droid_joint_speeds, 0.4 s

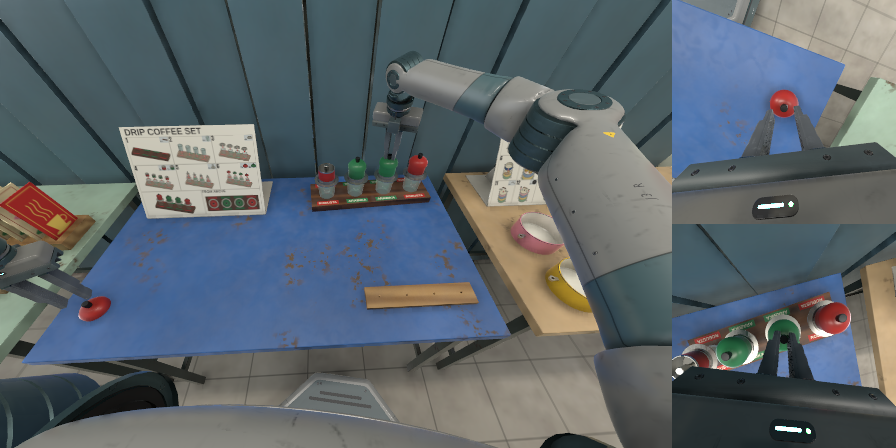R joints 96 11 -96 55 86 -82 58, 822 -93 181, 23 -5 -97, -23 -97 0, 14. L joints 102 113 -107 114 83 -87 -141, 279 668 71, 0 0 -100, -60 80 0, 36. Torso joints 675. Base. Head 7 49. Camera 132 11 597, 65 8 -75, 12 -99 0

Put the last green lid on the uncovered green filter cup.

[-0.04, -0.16, 0.06, -0.45, 0.12, -0.14, -0.30, 1.00, 0.00, 0.00, 0.00, 0.00, 0.00, 0.00, 0.00, 0.72, 0.000, 0.000, 0.000, 0.000, 0.00, 0.00]
